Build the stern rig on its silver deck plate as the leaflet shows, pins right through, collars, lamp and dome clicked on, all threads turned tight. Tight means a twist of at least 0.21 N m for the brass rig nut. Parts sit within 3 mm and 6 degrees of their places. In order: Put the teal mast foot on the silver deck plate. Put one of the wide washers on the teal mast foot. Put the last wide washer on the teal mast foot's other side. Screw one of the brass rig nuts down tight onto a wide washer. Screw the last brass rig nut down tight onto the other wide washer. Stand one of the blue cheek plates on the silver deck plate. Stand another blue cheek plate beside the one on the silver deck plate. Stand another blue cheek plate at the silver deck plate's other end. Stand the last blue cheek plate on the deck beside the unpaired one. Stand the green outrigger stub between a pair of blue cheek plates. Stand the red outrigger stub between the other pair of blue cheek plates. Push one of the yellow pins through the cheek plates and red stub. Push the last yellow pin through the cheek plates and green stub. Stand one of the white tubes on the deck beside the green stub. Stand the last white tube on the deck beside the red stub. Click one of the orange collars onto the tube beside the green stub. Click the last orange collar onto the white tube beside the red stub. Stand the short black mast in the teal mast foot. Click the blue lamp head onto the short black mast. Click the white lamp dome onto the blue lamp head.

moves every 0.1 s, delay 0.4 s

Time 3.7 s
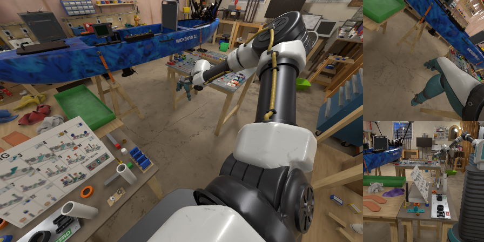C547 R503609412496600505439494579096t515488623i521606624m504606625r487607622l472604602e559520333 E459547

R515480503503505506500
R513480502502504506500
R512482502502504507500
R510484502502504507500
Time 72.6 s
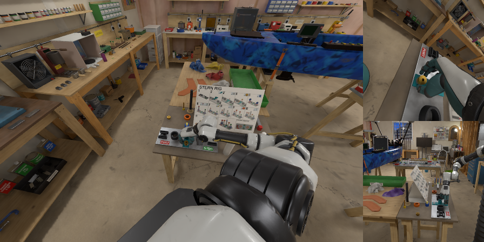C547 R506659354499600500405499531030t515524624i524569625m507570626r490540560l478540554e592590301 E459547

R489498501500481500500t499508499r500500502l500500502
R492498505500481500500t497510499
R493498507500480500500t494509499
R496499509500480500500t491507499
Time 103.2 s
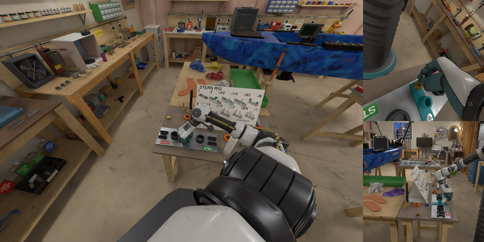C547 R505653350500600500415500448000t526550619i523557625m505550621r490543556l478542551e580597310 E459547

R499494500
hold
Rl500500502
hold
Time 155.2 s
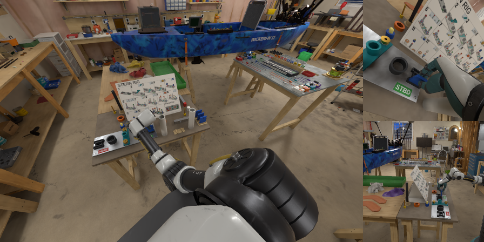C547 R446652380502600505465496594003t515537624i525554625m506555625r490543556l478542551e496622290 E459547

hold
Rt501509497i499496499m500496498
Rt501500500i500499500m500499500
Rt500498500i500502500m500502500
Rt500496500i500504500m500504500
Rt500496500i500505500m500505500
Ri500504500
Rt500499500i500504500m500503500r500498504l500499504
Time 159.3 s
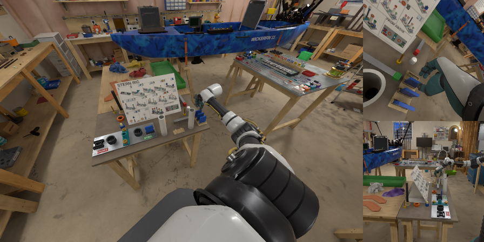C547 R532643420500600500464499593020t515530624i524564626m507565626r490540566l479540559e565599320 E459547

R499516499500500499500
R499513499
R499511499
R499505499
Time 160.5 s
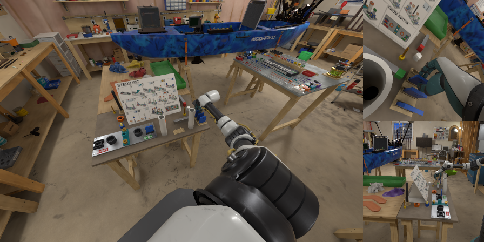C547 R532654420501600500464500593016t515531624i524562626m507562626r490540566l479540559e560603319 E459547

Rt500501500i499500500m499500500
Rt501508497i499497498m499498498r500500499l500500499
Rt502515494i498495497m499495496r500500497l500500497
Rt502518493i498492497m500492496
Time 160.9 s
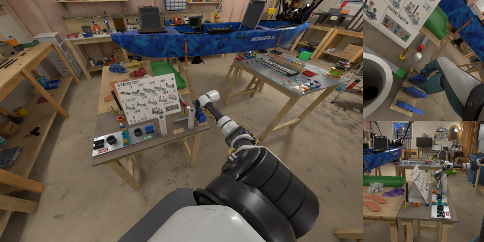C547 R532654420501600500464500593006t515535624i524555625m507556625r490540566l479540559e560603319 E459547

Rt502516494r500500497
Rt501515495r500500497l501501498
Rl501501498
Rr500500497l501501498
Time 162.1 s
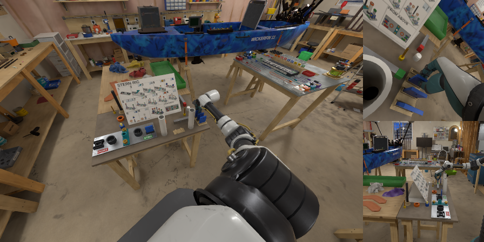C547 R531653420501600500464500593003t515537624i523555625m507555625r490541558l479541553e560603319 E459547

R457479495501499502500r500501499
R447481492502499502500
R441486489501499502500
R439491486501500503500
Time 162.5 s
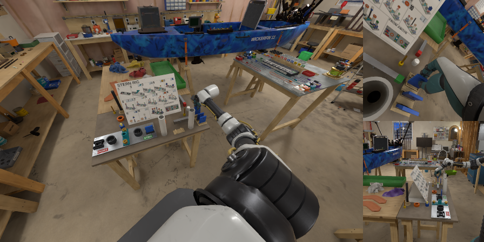C547 R527644420500600500463500593003t515537624i523555625m507555625r490542556l478542552e561601320 E459547

R439496484500501503500
R441500481499501502500
R441503479498501502500
R441505476498501502500
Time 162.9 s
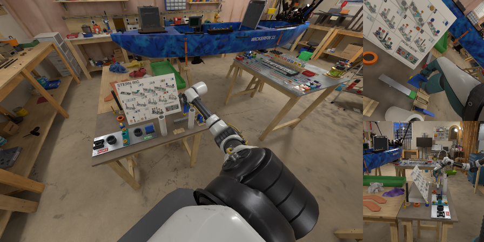C547 R506638417497600502462497593003t515537624i523555625m507555625r490542556l478542551e549606321 E459547

R443506475498501502500
R444507473498501502500
R446507473498500502500
R448507472498499502500
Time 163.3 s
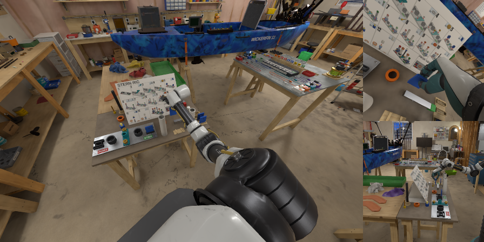C547 R482639409494600501464497593003t515537624i523555625m507555625r490542556l478542551e529613318 E459547

R454505474499499502500
R462504477499499502500
R471504481499499502500
R480503487
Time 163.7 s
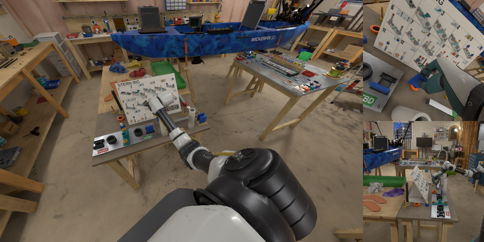C547 R459642399491600497465499593003t515537624i523555625m507555625r490542556l478542551e511616311 E459547

R488502492
hold
hold
hold
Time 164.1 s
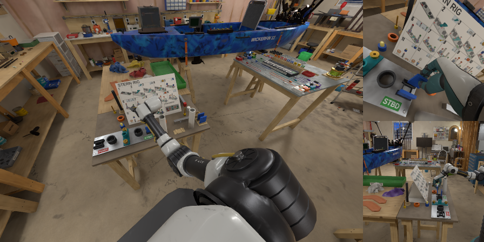C547 R445645391488599496463500593003t515537624i523555625m507555625r490542556l478542551e500616304 E459547

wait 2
R501499498502500501500
R501500498504501502500
R501501497505501503500t500514495r500501500l500500499
R501501497505501503500
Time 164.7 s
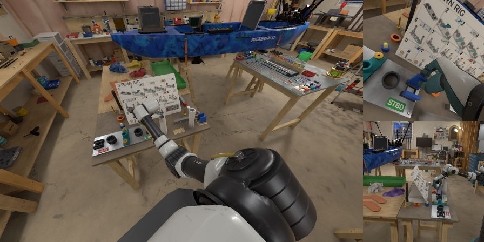C547 R443645390488599496463500593003t515537624i523555625m507555625r490542556l478542551e498616302 E459547

R501501498505501503500
R501501498504501502500
hold
hold
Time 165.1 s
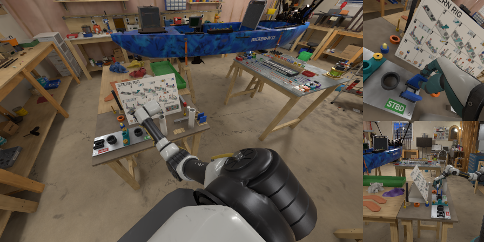C547 R443646390485599501464494593003t515537624i523555625m507555625r490543556l478542551e499618300 E459547

hold
hold
hold
hold
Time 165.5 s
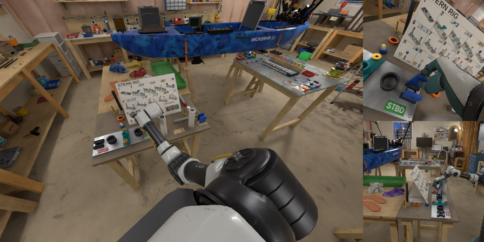C547 R443647390483598505465489593003t514537624i523554625m507555625r490543556l478542551e501620298 E459547

hold
R500498499
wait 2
R500499499502502501500
R500500499503503501500
R500502498503503501500
R500502499
R501503499
R503502500500500498500t501514495i499493497m499491496
R501502499501500495500
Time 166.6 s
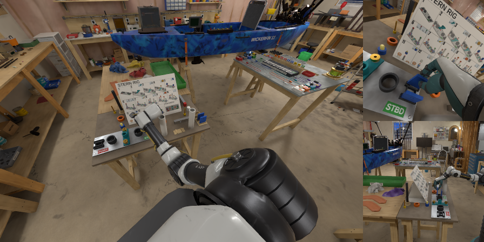C547 R443647390482598508467487594003t514537624i523554625m507555625r490543556l478542551e501621297 E459547

R496502497503500493500
R493504496504500492500
R493506496503500493500
R496505497502500495500
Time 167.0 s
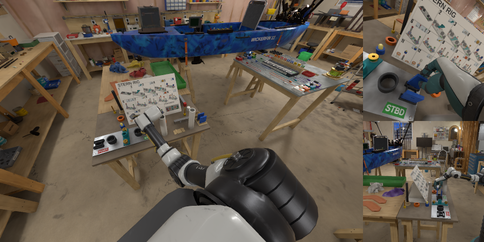C547 R444649390483598509469486594003t514537624i523554625m507555625r490543556l478542551e501621296 E459547

R499504498
hold
R500500498
hold
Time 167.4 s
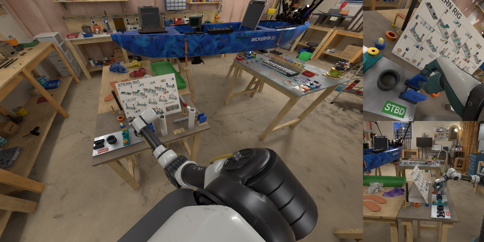C547 R442651390493599513467485593003t514537624i524554625m507555625r490543556l478542551e497620295 E459547

hold
hold
Rt501507498i499497499m499496498
Rt501500500i500501500m500500501
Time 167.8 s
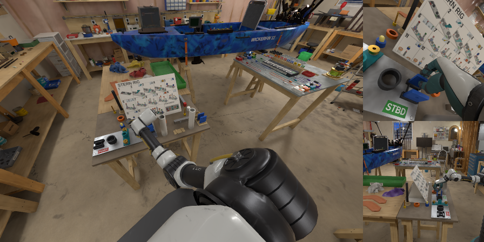C547 R442653390495599514467485593003t514537624i524554625m507555625r490543556l478542551e496620294 E459547

Rt500498500i500502500m500502500
R500499499t500496500i500504500m500504500
Rt500496500i500504500m500504499
Rt500498500i500505500m500505500r500499501l500499501
Rr500500503l501497503
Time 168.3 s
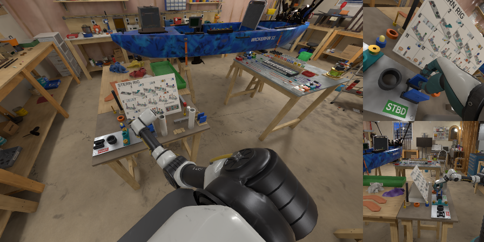C547 R442653390495599514467485593004t514536624i524554625m506555625r490543556l478542551e496620294 E459547

Rr500499505l500499504
R500493498r500497505l501499503
R501484497i500501500r500498506l501500506
R504477499500500501500t500497500i500503500m500503500r500500503
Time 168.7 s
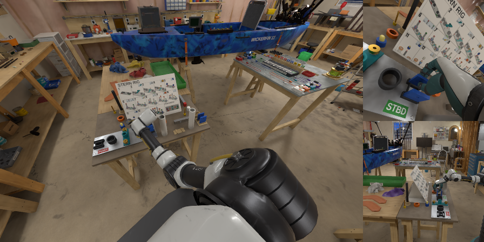C547 R442653390495599514467485593012t514532624i524559625m507559625r490543556l478541551e496620294 E459547

R512475504499500501500r500501503
R523476511498500501500r500500502
R535478518497500501500l500500501
R546480523497500501500
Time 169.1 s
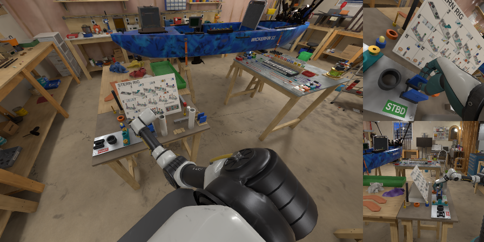C547 R442651389495599514467485593014t515532624i524561625m507561625r490540562l479539555e496620294 E459547

R552481525
R555483524499499500500
R557484523
R558486521
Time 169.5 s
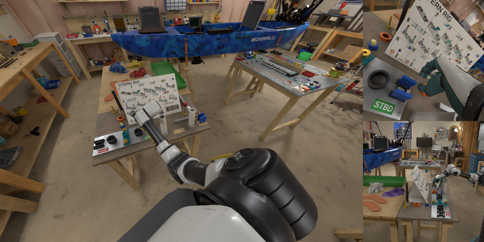C547 R451642394493599511467487594020t514530624i524564625m507564625r490541565l479539559e502619300 E459547

R560488519500500499500
R560491516500500498500
R562494514
R561498511499500498500
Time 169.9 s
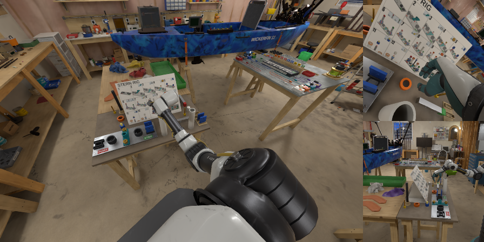C547 R472636404492599509466489594020t514530624i524564625m507564625r490541566l479539560e520618310 E459547

R562501509499500497500
R560506505498500497500
R557511501497499498500
R550514498496499498500
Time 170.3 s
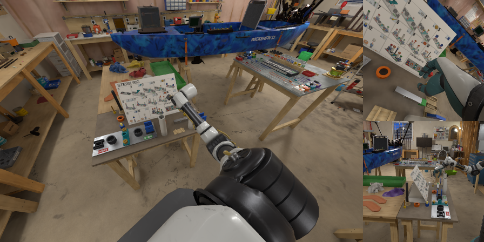C547 R496633411494599509466489594020t514530624i524564625m507564625r490541566l479539560e544612317 E459547

R541515495496499498500
R528515494496499498500
R518513494497499499500
R509508496
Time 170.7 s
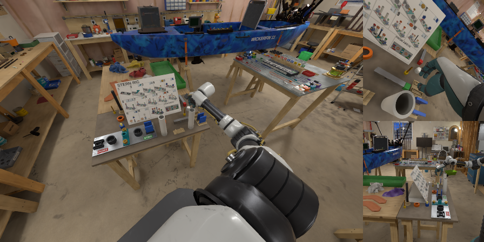C547 R521636414497600506465493594020t514530624i524564625m507564625r490541566l479539560e568600317 E459547

R504503498499500499500
hold
hold
hold
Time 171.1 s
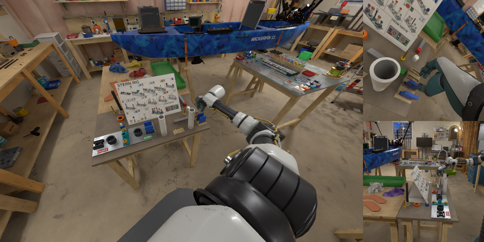C547 R534642412499600501464499593020t514530624i524564625m507564625r490541566l479539560e577592316 E459547

hold
hold
hold
R498498498
hold
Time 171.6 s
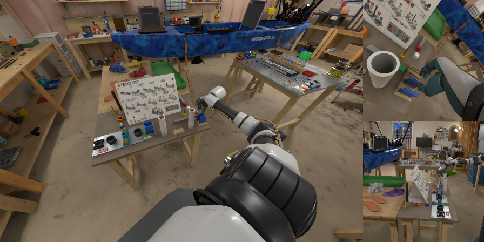C547 R535643412500600500464500593020t514530624i524564625m507564625r490541566l479539560e578592315 E459547

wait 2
R499508499
R499516499
R499519499
R499516500501500500500
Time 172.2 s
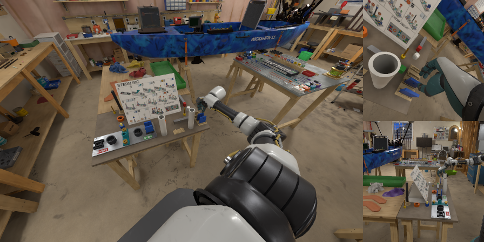C547 R535643412500600500464500593020t514530624i524564625m507564625r490541566l479539560e578592315 E459547

R499514499
R499511498
R499505499
R500501499
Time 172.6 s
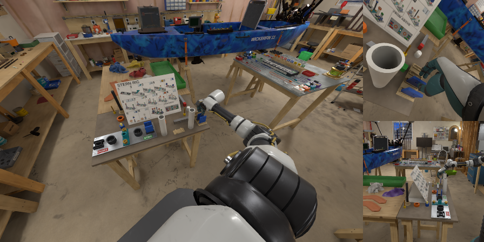C547 R535649412500600500464500593020t514530624i524564625m507564625r490541566l479539560e575596314 E459547

hold
Rt501504500i500496500m500495500
hold
Ri500496500m500495500
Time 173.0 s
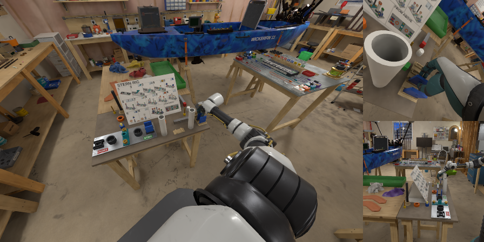C547 R535654412500600500464500593020t514530624i524564625m507564625r490541566l479539560e572600314 E459547

Rt500503500i500496500m500495500
Rt500503500i500496500m500495500
Ri500496500m500495500
Rt500503500i500496500m500494499
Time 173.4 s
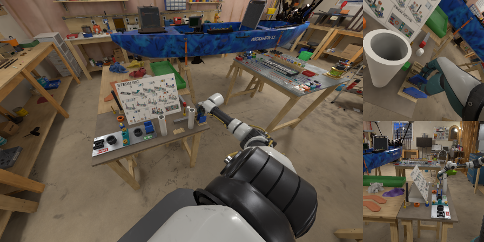C547 R535654412500600500464500593013t515533624i524561625m507560625r490541566l479539560e573600313 E459547

Rt500499500i500495500m500499499
Rt500499500i500497500
Rt500507498i499498499m499497498l500500499
Rt501515496i498497498m499493498r500500497l500500497
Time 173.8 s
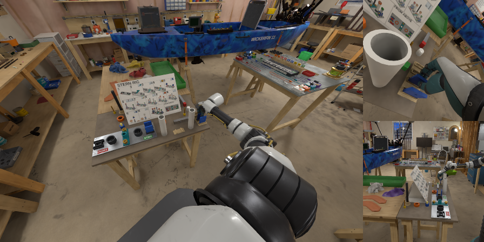C547 R535654412500600500464500593006t515535624i524556625m507555626r490541566l479539560e573600313 E459547

Rt502519493i498495497m499491496l501500497
Rt502517494i499493497r500500497
Ri499492497m499491496r500500497l501501498
Rl500500498
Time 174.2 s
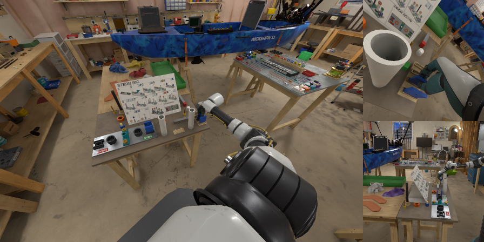C547 R535654412500600500464500593005t515534624i524554625m506554625r490541566l479539559e573600314 E459547

Rr500500497l500500498
Rr500500497l500500498
hold
Rm499491495r500501497l500501498
